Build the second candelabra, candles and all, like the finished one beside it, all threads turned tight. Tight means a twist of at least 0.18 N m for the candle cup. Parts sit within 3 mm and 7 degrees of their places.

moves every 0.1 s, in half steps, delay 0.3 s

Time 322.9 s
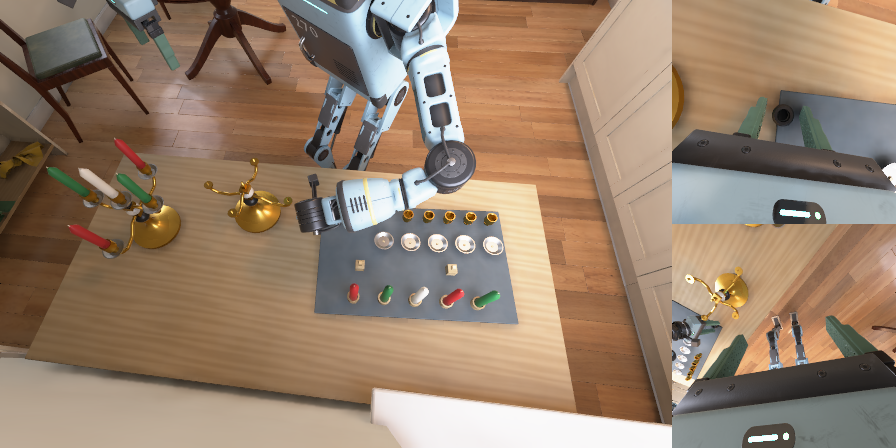C566 R402615398500600499428500570110e380593463 L488709350507586550599500486043e556639338

L498490501
L498474501500498500500
L500448500500490500500
L498428501500482500500
L491410499500476500500
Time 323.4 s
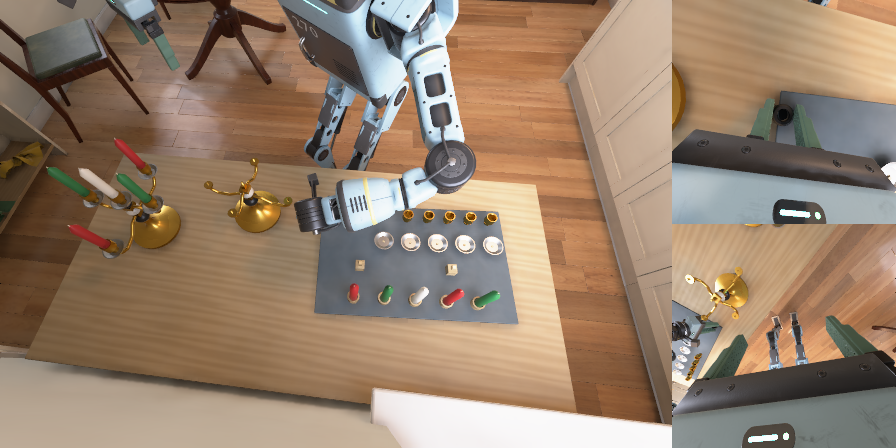C566 R402615397500600499428500570110e380593463 L488707350506587550599500487028e556639338

L483402500500472500500e518460495
L466400500500470500500e503462492
L449406502500468500500e486472491
L429420506502468499500e465482488
L414432505500468500500
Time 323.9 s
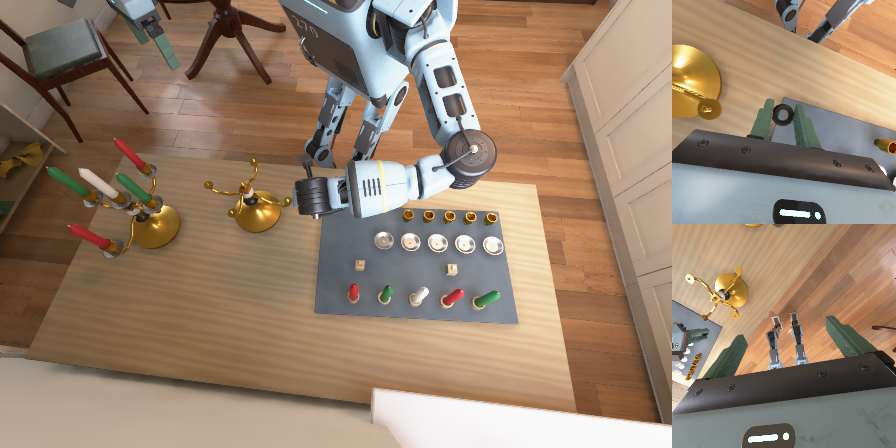C566 R402614398500600499428500570110e380592464 L484683350495587549599500510028e561629337

L405448504500468500500
L400458507501470502500
L395468506501472502500
L395472506499472503500
L400476507498472501500e425486501
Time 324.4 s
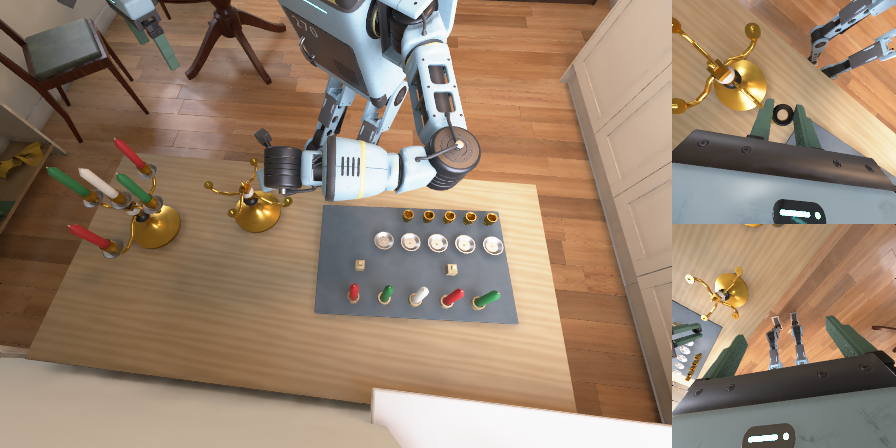C566 R402615398500600499428500570110e380593463 L463667351482587547593499536028e550626334

L412482504500476500500
L443500503500482500500
L475516501501488502500
L494514500501494502500
hold
